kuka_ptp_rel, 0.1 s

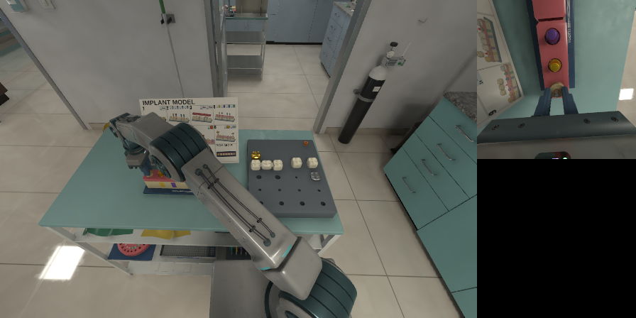R joints -50 59 -3 56 4 65 -41, 512 506 101, -1 0 -100, -100 4 1, 20. Torso joints 587. Base. Camera 2 149 736, 66 -1 -75, -2 -100 0

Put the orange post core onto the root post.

PTP_REL {A1 0.41, A2 -1.56, A3 0.06, A4 1.12, A5 -0.11, A6 0.40, A7 -0.39}
